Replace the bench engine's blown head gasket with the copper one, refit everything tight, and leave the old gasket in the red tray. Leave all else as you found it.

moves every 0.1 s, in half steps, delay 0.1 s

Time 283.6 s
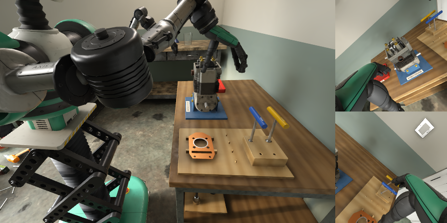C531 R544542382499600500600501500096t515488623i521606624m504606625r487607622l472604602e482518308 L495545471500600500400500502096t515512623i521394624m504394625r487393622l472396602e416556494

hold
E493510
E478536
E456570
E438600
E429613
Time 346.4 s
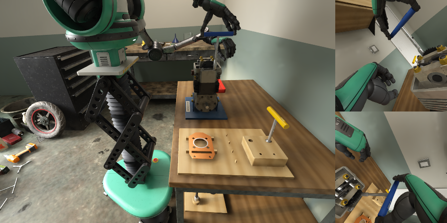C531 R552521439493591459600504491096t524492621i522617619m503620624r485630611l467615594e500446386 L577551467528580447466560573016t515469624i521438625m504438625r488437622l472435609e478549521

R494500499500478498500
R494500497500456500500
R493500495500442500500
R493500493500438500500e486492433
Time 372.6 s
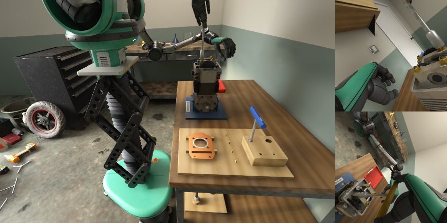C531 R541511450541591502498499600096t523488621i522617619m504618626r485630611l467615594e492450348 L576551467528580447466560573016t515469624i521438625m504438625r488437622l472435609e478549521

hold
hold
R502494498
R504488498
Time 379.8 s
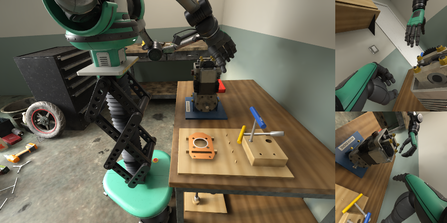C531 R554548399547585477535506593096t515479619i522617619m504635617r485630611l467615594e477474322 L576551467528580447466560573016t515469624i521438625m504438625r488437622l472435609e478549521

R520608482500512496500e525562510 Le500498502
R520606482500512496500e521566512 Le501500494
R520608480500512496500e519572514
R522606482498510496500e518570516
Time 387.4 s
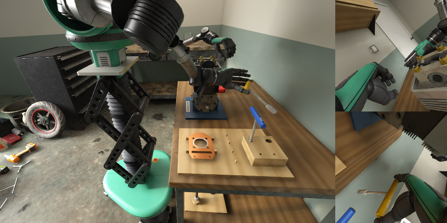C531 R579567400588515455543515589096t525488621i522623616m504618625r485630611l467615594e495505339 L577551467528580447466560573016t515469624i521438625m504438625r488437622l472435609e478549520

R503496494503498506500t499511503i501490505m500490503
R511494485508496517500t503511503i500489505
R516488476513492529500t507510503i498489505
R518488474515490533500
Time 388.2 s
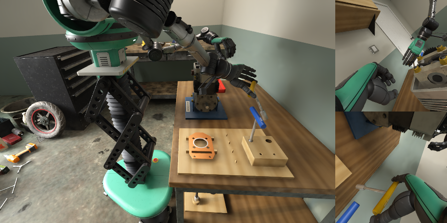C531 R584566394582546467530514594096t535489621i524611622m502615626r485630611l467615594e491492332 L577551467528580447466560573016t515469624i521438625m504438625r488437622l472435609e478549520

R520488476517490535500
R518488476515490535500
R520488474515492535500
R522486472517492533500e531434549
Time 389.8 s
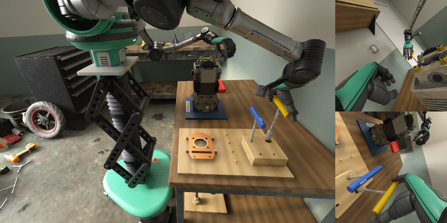C531 R594570364550586504491501600096t535489621i524610623m502615626r485630611l467615594e500493343 L577551467527580447466560573016t515469624i521438625m504438625r488437622l472435609e478549520

hold
R504498504494494501500
R507498507488492501500e509504513
R507500507488492501500
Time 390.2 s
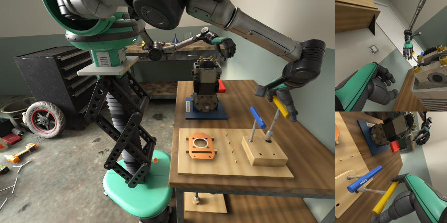C531 R595570364550586503489503599096t535489621i524610623m502615626r485630611l467615594e501493344 L577551467528580447466559573016t515469624i521438625m504438625r488437622l472435609e478549520

R502502504
R500500500
R498502500
R498502500
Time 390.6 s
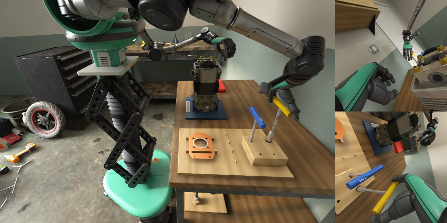C531 R596570365550587501486507599096t535489621i524610623m502615626r485630611l467615594e502494345 L577551468527580447466560573016t515469624i521438625m504438625r488437622l472435609e478549520

hold
R500500500
hold
hold
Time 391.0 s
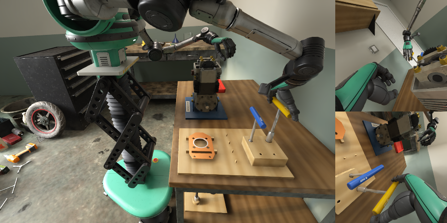C531 R596571365550587501486507599096t535489621i524610623m502615626r485630611l467615594e502494345 L577551467528580447466560573016t515469624i521438625m504438625r488437622l472435609e478549520

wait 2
R500498498502502500500
hold
R500500498
R498504500
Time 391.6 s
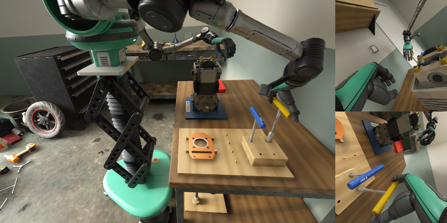C531 R596571365550587501487506599096t535489621i524610623m502615626r485630611l467615594e502494345 L577551467527580447466560573016t515469624i521438625m504438625r488437622l472435609e478549520

R498506502
hold
R500498500
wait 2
R500516500
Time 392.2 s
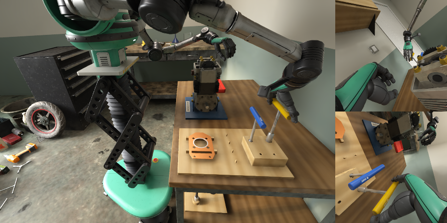C531 R596572365550587501487506599096t535489621i524610623m502615626r485630611l467615594e502495346 L577551467527580447466560573016t515469624i521438625m504438625r488437622l472435609e478549520

R500532500
R498544502
R500538500
R498526500
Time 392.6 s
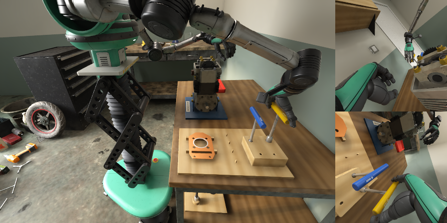C531 R596577365550587501487506599096t535489621i524610623m502615626r485630611l467615594e502499348 L577551467528580447466560573016t515469624i521438625m504438625r488437622l472435609e478549520

hold
hold
hold
Rt480493500i502511495m500516494
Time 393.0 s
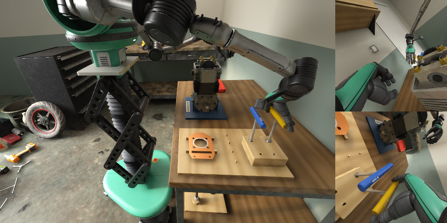C531 R596581365550587501487506599096t535489621i524610623m502615626r485630611l467615594e503502350 L577551467528580447466560573016t515469624i521438625m504438625r488437622l472435609e478549520

Rt478494500m500520491
Rm500520490
Rt494498499i500503498m500512493
Ri498500500m501502499
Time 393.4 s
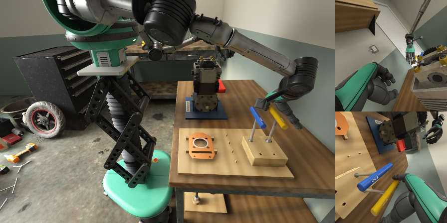C531 R596581365550587501487506599096t513483621i525618619m502638615r485630611l467615594e503502350 L577551467528580447466560573016t515469624i521438625m504438625r488437622l472435609e478549520

Rm502497501
Ri498500500m502496502
hold
hold
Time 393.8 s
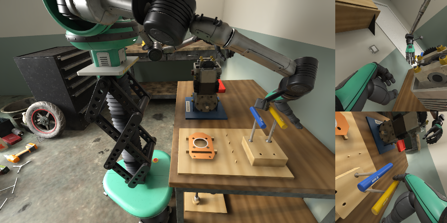C531 R596581365550587501487506599096t513482621i523617619m504635617r485630611l467615594e503502350 L577551467528580447466560573016t515469624i521438625m504438625r488437622l472435609e478549520

hold
R498484500
R496472500500506502500
R488474499505520508500
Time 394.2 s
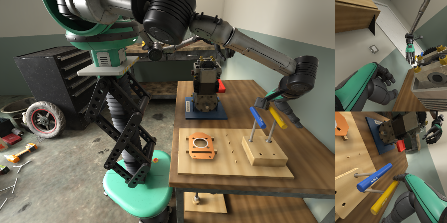C531 R595578365550587500488506599096t513482621i523617619m504635617r485630611l467615594e502499347 L577551467527580447466560573016t515469624i521438625m504438625r488437622l472435609e478549520

R476492500507534511500
R478506500507534511500
R488514501507526509500
R500520500505514506500
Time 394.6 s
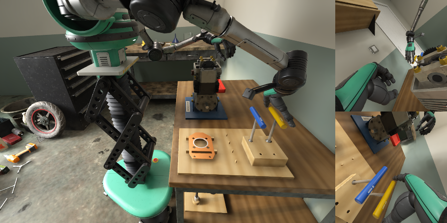C531 R591578364543590495509502600096t513482621i523617619m504635617r485630611l467615594e499494341 L576551467528580447466560573016t515469624i521438625m504438625r488437622l472435609e478549520

R506522499
R506514499
hold
hold
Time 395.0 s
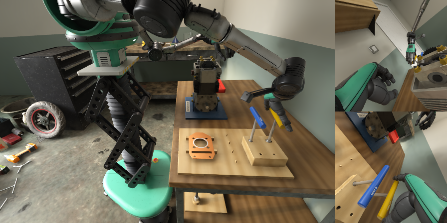C531 R592582364541591494511501599096t513482621i523617619m504635617r485630611l467615594e499497343 L577551467527580447466560573016t515469624i521438625m504438625r488437622l472435609e478549520

hold
Rt501509503m500486506
Rt503519504m500480510
R500500500m500481508
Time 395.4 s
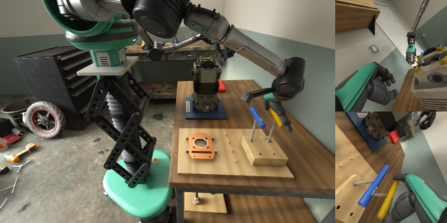C531 R592581364542591494511501599096t513487622i523617619m504627621r485630611l467615594e499497343 L577551467528580447466560573016t515469624i521438625m504438625r488437622l472435609e478549520

Rt499510500m500483505
Rm500480506
hold
Rm501489503
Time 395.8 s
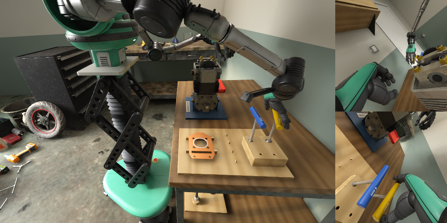C531 R592581365542591495511501599096t513500623i523617619m503610627r485630611l467615594e500497343 L577551468528580447466560573016t515469624i521438625m504438625r488437622l472435609e478549520

Rm501488502
Rm501487502
Rm501486502
Rm501486501
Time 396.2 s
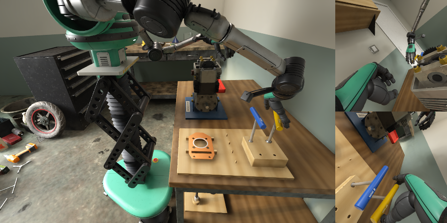C531 R593581365542591495511501599096t513500623i523617619m502605629r485630611l467615594e500497343 L577551468528580447466560573016t515469624i521438625m504438625r488437622l472435609e478549520

Rm501486501
Rm501487501
hold
Rt501495501m500507500
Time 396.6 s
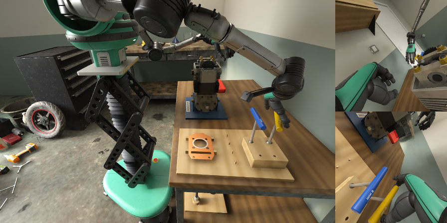C531 R593581365542591495511501599093t513500623i523617619m502599629r485630611l467615594e500497343 L577551468528580447466560573016t515469624i521438625m504438625r488437622l472435609e478549520

Rt503486499m500521495
Rt503485498m500521495
Rt502487496m501521492
Rt501491497m501519491
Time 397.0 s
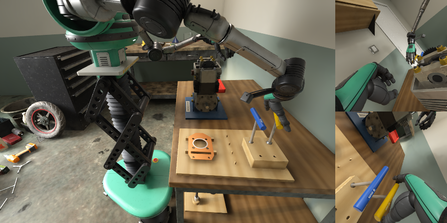C531 R592582364542591494511501599096t516484622i523617619m502622624r485630611l467615594e499497343 L577551467527580447466560573016t515469624i521438625m504438625r488437622l472435609e478549520

Rm501514493
Rm501507496
Rm501501499
hold
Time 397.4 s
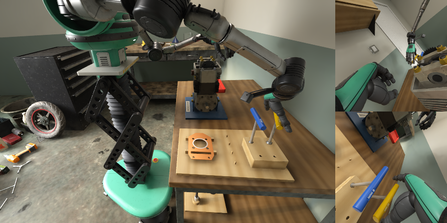C531 R592582364542591494511501599096t516479620i523617619m504635617r485630611l467615594e499497343 L577551467528580447466560573016t515469624i521438625m504438625r488437622l472435609e478549520

hold
hold
hold
hold
